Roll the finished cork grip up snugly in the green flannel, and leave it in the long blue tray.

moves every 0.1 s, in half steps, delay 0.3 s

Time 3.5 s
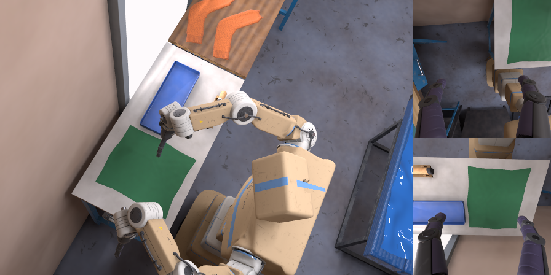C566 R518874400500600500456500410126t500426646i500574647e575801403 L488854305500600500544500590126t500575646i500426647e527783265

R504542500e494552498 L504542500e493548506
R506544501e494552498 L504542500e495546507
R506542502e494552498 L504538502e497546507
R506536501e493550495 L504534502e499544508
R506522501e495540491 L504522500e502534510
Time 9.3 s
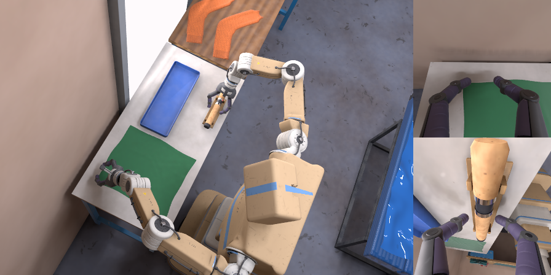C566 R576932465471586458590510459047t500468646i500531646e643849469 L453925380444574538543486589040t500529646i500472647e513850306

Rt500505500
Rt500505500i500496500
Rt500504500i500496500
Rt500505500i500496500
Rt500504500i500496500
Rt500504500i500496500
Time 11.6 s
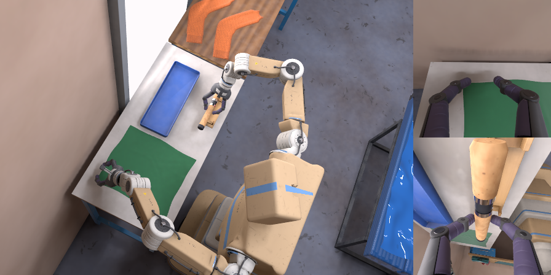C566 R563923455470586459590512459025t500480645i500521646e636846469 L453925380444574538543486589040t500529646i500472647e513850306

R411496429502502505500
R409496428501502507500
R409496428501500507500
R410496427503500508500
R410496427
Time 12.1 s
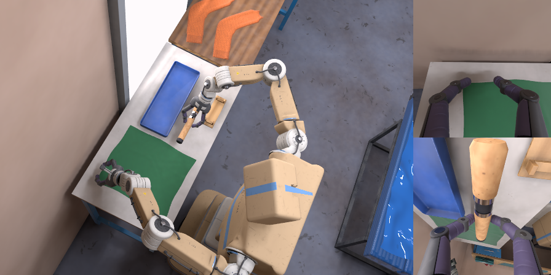C566 R540923437466586461589516458025t500480645i500521646e617846466 L453925380444574538543486589040t500529646i500472647e513850306

R411496429502502505500
R411496429502502505500e413504445
R411498429504502506500e414504437
R413498430504500506500e419508426
R414502433502500505500e422512419
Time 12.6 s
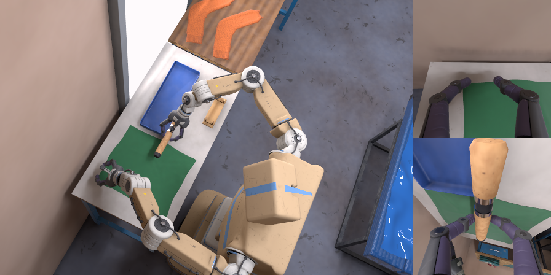C566 R515923419463585462589520458025t500480645i500521646e595848455 L453925380444574538543486589040t500529646i500472647e513850306

R420508438502502505500
R427518443
R437524449
R448522458
R462514471
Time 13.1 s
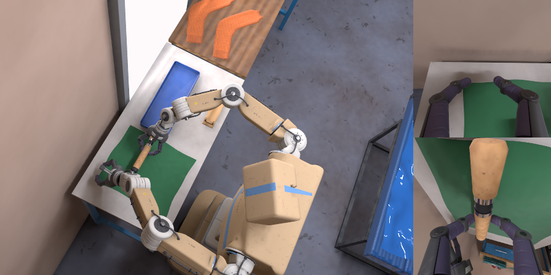C566 R494926402460584463588523458025t500480645i500521646e576850435 L453925380444574538543486589040t500529646i500472647e513850306

R482506486
hold
hold
hold
R504496500
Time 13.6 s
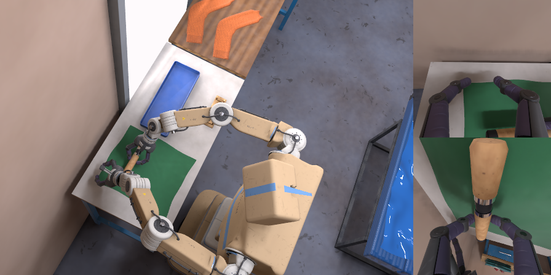C566 R485930396460584464588524458025t500480645i500521646e569855421 L453925380444574538543486589040t500529646i500472647e513850306

hold
R504500500
R506508501500498500500
R506516501
R506522501
R506520501
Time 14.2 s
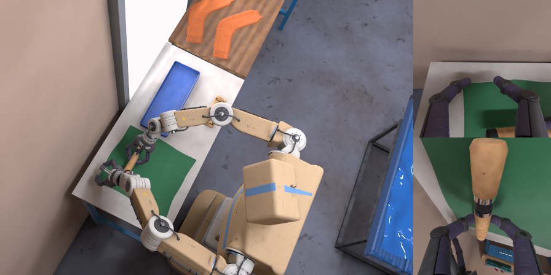C566 R485930396460584464588524458025t500480645i500521646e569856421 L453925380444574538543486589040t500529646i500472647e513850306

R506512501
R506504501
hold
hold
hold
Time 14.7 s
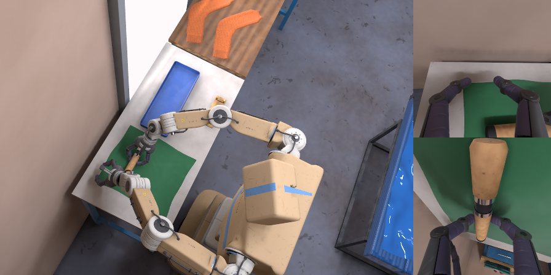C566 R485935396460584463588524459025t500480645i500521646e569859420 L453925380444574538543486589040t500529646i500472647e513850306

hold
hold
R509496499
R509494499
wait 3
Rt500506498i500490497
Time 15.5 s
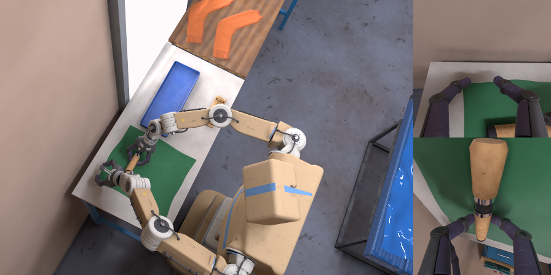C566 R486935396460584464588524459025t500480645i500521646e569859421 L453925380444574538543486589040t500529646i500472647e513850306

Rt500501500i500498500
Rt500498500i500502500
Rt500496500i500504500
Rt500493500i500505500
Ri500505500
Ri500503500
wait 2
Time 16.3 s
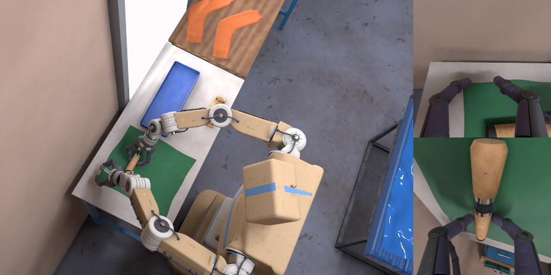C566 R486935396460584464588524459036t500474646i500526646e570859421 L453925380444574538543486589040t500529646i500472647e513850306

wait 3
R506492501 L503498497
R510480502 L503502497500498500500
R512466507502496501500 L503506497
R512458514510490502500 L506508496
R506456522519482506500 L505510493499498502500
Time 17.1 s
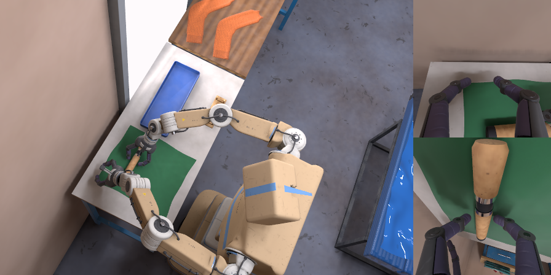C566 R486934397460584464588524459040t500472646i500528647e570857423 L453926379444574538543486589040t500529646i500472647e513851306

R499466528535470510500 L505510493
R493480532545460513500 L503506497
R490484535551456513500
R490484535553456514500
R490484535553456514500e491490470
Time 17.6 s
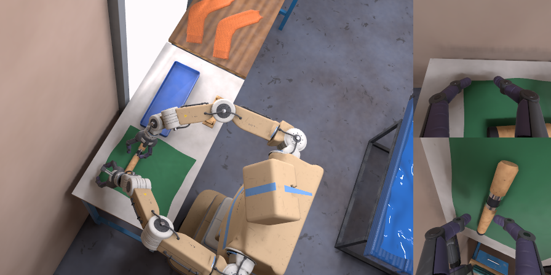C566 R486926403460588475592537485040t500472646i500528647e570849422 L453929379443574537542487590040t500529646i500472647e513852306

R491488537553454514500e493500480
R491496542552454516500e500508496
R492504544552456516500e501512509
R494514550552456516500e503514519
R494520550553454514500e506522522 Le504506506
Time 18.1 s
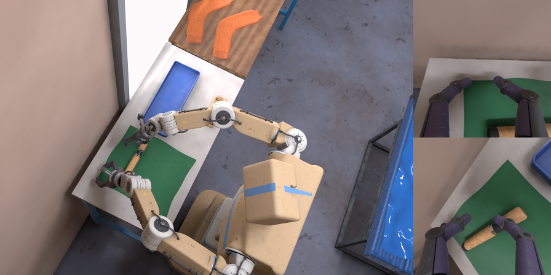C566 R482923414454589499581542540040t500472646i500528647e569845417 L453929379443574537542486590040t500529646i500472647e513852306

R493518551552454516500e509528530 Le503504508
R493518547548458514500e510532533 Le504506506
R496512540538466512500e508528527
R498508525527478509500e507524518
R502502512513490506500e502520510
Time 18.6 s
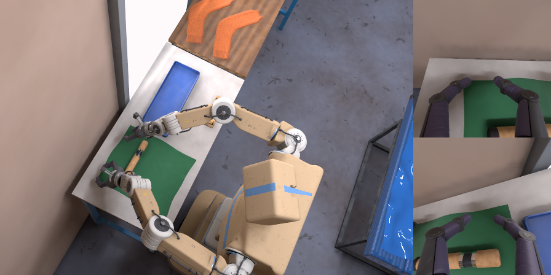C566 R478928428439577517549520585040t500472646i500528647e571849425 L453929379443574537542487590040t500529646i500472647e513852307

Re502508501
R503498497500500500500 L503498497
hold
hold
hold
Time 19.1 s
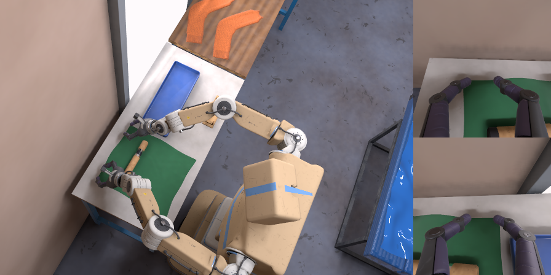C566 R478929431435574519542514590040t500472646i500528647e572851428 L453929379443574537542487590040t500529646i500472647e513852307

hold
R503496499
L504494500
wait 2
L503498497
R501498498
R499516493499498497500 L502518496
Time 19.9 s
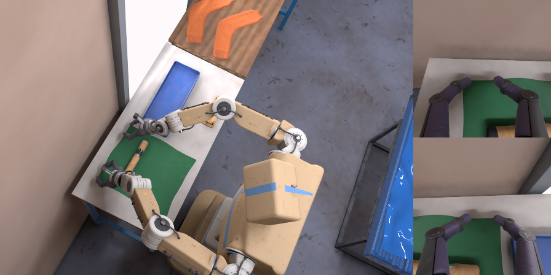C566 R477929431435574519542514590040t500472646i500528647e572852428 L453929379443574537542487590040t500529646i500472647e513852307

R496536485497498492500 L501540494501500498500
R496542485497498492500 L502546494
R499532491 L503534497
R504520495 L504520500
R506512496 L506512501
R503508493i500501501 L507510503
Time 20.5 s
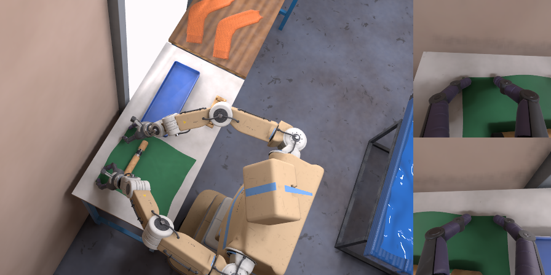C566 R476936429438577517542513590039t500472646i500528646e570858422 L453937379444574537541486590039t500529646i500473646e514857308

R501506487 L511506509501502498500i500498501
R499506482 L512506514501502498500
R498506480501500498500 L513506514498500499500i500499502
R498508484509500493500i500500502 L511506511488500503500
R501508487518500488500i500499502 L508508506479500508500
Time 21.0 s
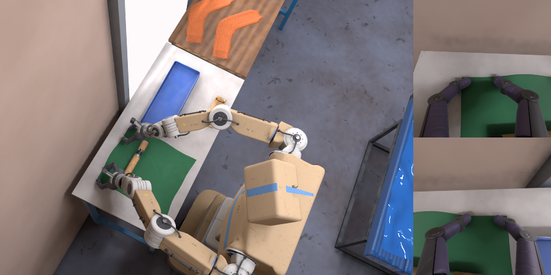C566 R475936427438576518542513590041t500472646i500529646e569859420 L454937380443573537542487590041t500529646i500471646e515859310

R502506490517498490500 L507508503482500506500i500501501
L506506501493500501500
Li500502501
Ri500497500
Rt500503500i500494500 Lt500496500i500505500
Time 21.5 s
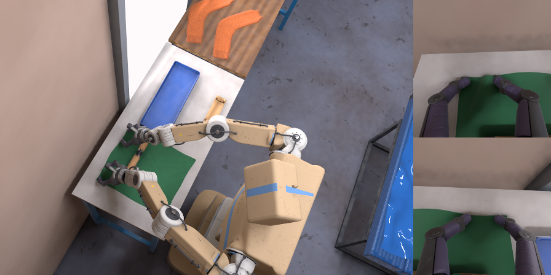C566 R475937425443577527542499591042t500472646i500530647e566862409 L454937382439574528542500591042t500529646i500470647e521861318

Rt500505500i500493499 L504504500t500495500i500506500
R503504497498500499500 L504504500500500500500t500495500
Rt500505500i500493499 Lt500495500i500506500
Rt500504500 Lt500495500i500506499
Rt500504500i500495500 Lt500495500i500507499
Rt500504500i500495500 Lt500494500
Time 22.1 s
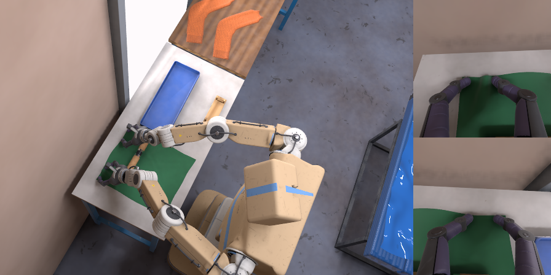C566 R474937425443578527542499591033t500477646i500526647e566862408 L454937382438574528542501591035t500524646i500473647e522861318

Rt500505500 Li500505500
Ri500495500 Lt500494499i500505500
Rt500505500i500495500 Lt500494499
Rt500505500i500495500 Lt500494499i500505500
Rt500505500i500495500 Lt500495500i500505500
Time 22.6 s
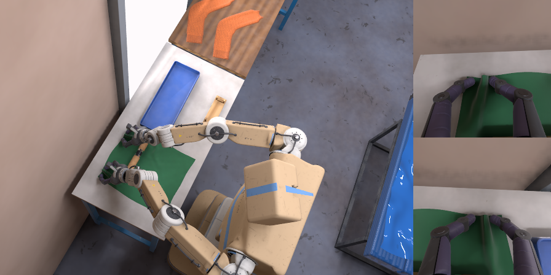C566 R474937425442578526542500591023t500481646i500520646e566862408 L455937383439574529542499591022t500519647i500480646e522861318

Rt500506500i500495500 Lt500495500
Rt500506500i500495500 Lt500495500i500505500
Rt500506499i500495500 Lt500495500i500505500
Rt500507499i500495500 Lt500494500i500505500
Ri500495500 Lt500494500i500505500
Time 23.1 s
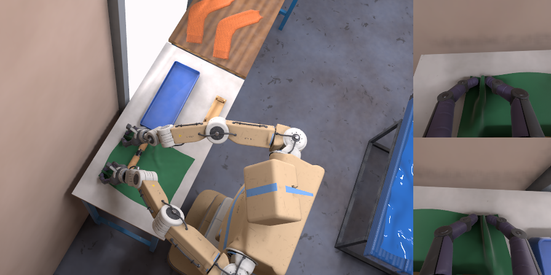C566 R474937425442577526542501591011t500485647i500513647e566862408 L455937382439574529542499591010t500513646i500487646e522861318

Rt500505500i500495500 Lt500494499i500505500
Rt500505500i500494500 Lt500493499i500505500
Rt500506499i500494499 Lt500492499i500506499
Rt500503499i500492499 Lt500497499i500507499
Rt500510496i500486494 Lt500493497i500509497
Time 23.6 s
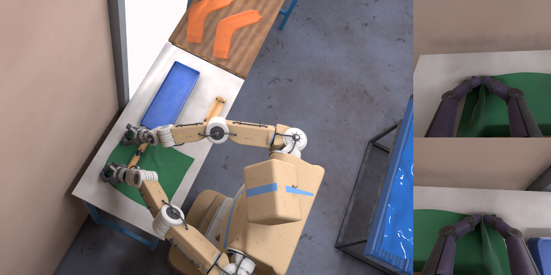C566 R474937425442577526542501591001t500490647i500508647e566862408 L455937383439574529542499591001t500509647i500492647e522861318

Rt500520490i500473485 Lt500483491i500523488
Rt500529483i500463473 Lt500473485i500534478
Rt500529483i500462473 Lt500470482i500539473
Li500538473
R510496502503500499500 L504496491
R513484501504500502500e504484530 L507484490499502502500e485490485
R521462496504500506500e510462559 L514462487500502504500e473474467
R533440490504498511500 L525440482502504510500
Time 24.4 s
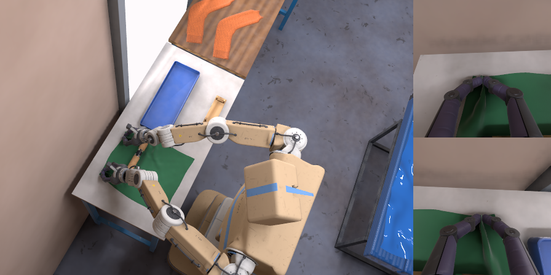C566 R474937425442577526542500591000t500491647i500506647e566862409 L455937383439574529542499591000t500508647i500493647e521861318

R548430484505496513500 L541434476504504511500
R560442478505496513500 L552444470506504511500
R566460472507496514500 L560458467506504511500
R571476472507496514500 L564474467505506513500
R570492469507494514500 L565492465505506513500
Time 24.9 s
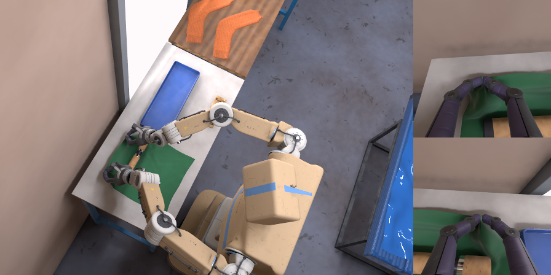C566 R481926422436572527540500592000t500491647i500506647e571848425 L461927379436569533545500589000t500508647i500493647e513849307

R567506470507494514500 L562504466505506513500
R559520475507496514500 L555518469505504513500
R547528481507496514500i500463474 L546526474505504513500
R537534485507496514500 L536530481504504511500
R526532489505498513500 L528532486505504509500
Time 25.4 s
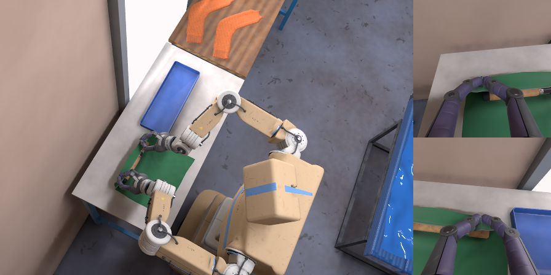C566 R497923414426561528535500594000t500490647i500505647e575846432 L476923371430560540550500587000t500508647i500493647e510848301

R518528493504498511500 L520528489503504508500
R512520497503498508500 L512520492503502508500
R507510499 L507510494
hold
hold
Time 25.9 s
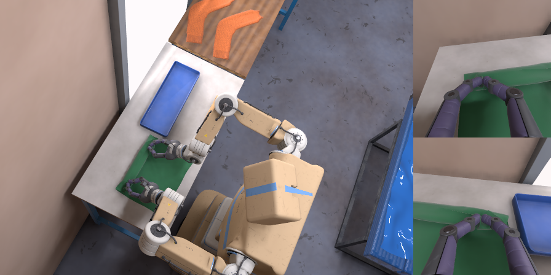C566 R504931411419551528533500595000t500490647i500505647e574853431 L484931368427552545553501585000t500508647i500493647e511855302

L501498498
Ri500464474
R502500501t500520488i500474482 L501498498t500478487i500530481
R502502501t500497497i500501496 L501500498t500497495i500507493
R503502499t500478499i500527500 L501502498t500513499i500486499
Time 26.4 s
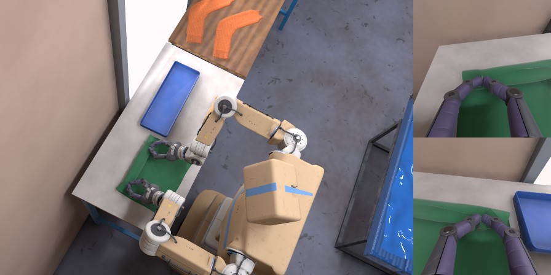C566 R504932411418550528532500595000t500490647i500505647e574854431 L484932368427551545553501585000t500508647i500493647e511856303

R503502499t500472500i500533501 L503502497t500516499i500481500
R504500495499500497500t500476500i500530501 L505498498500502500500t500517501i500479502
R507496494498500495500t500490500i500514500 L508494497t500507500i500490501
R509486495497498488500t500498500 L509486495499504497500t500501500i500497500
R511474496493498480500 L511476494499508497500i500501500
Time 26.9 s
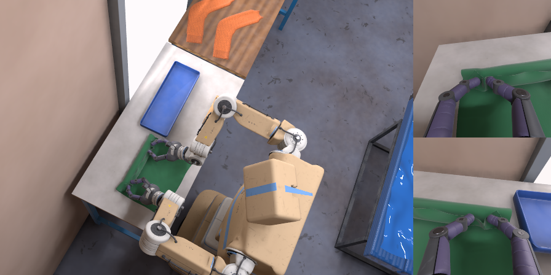C566 R505933411419551528532499595052t500464646i500533647e574854431 L484933367427551545553501585030t500524646i500478647e511856303

R509458495491498475500 L511462494499512497500
R509448495488500471500 L513452495499512497500
R515458496486510477500 L511462511504508502500
R524476495483522484500 L507482534508504508500
R538490492476538485500 L509496560515498515500
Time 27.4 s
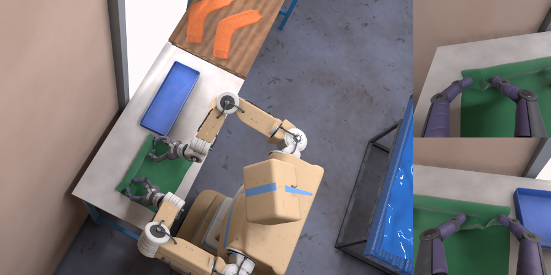C566 R506928410427564524531500595059t500462646i500537647e576846434 L486928366431552550559501581033t500525646i500475647e509848299

R550490491470552485500e487474468 L511496581521496522500
R559488490466562483500e492450464 L513496592526496526500
R559486488464564482500e497442466 L510498593526496526500
R560488491462564482500e504454480 L490504580519498521500
R559490490462564482500e512462497 L465512566513500514500e542532544
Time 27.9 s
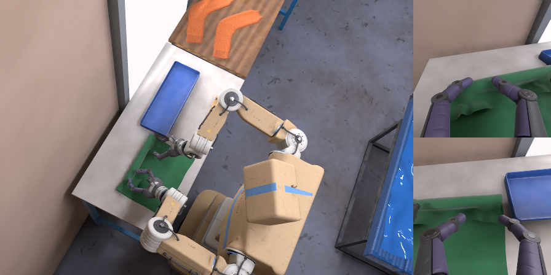C566 R515923409445579527558513581059t500462646i500537647e575838429 L487924380426538555559498581033t500525646i500476647e515855311

R558492492462564482500e513480514 L445518548e523532523
R559496490462564482500e518490525 L437522536e513542506
R560500491462564482500e523492534 L456524522e509544499
R560500491462562482500e526500541 L480528507e506542496
R560500491461562483500 L499526497e504534495
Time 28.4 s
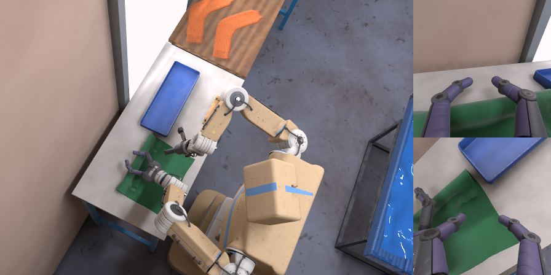C566 R533922407475595520595520525059t500462646i500537647e578830430 L478928399421521557558496582033t500525646i500476647e525865321

R558502492463562484500 L504520495e502528494
R551502493468552484500 L503510497
R539500495475540487500 L502502496
R521500496485522494500
R508498497493510497500 L502500496499500502500
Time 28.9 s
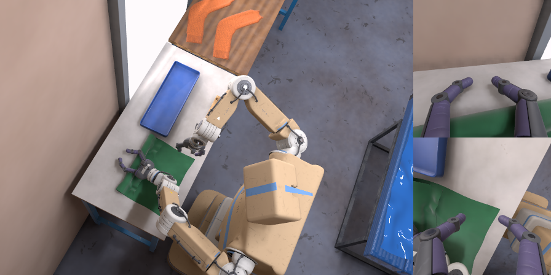C566 R547923405492600499596507472059t500462646i500537647e586832443 L475934400421521558558496581033t500525646i500476647e525872320

R502498496
hold
hold
hold
hold
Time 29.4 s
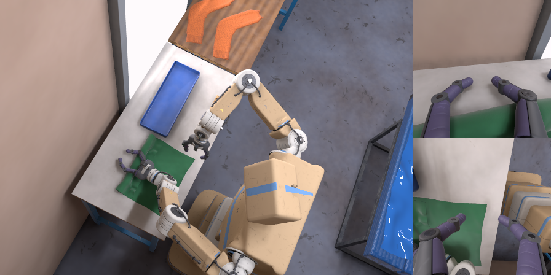C566 R550923404496599490591500459059t500462646i500537647e589834446 L475934400421521558558496581033t500525646i500476647e525872320

R499498497
hold
hold
hold
L515500491
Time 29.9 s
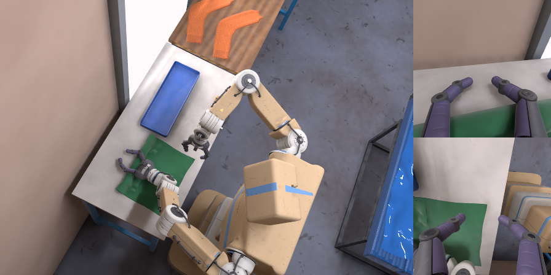C566 R550923404496599490591500459059t500462646i500537647e589834446 L475934400421521558558496581033t500525646i500476647e525872320

L529500484e491506490
L547498477e484506480
L561494469t500499500e484502482
L572492463e487498486
L575494462501500503500e494500493
L577494461i500499499e500500500
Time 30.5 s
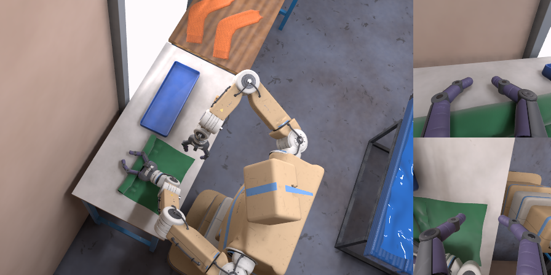C566 R550923404496599490591500459059t500462646i500537647e589834446 L482933397421522558558496581033t500525646i500476647e522871316

L577494463
L563496470
L547496477i500499500
L523484488i500499501
L497472497t500501500
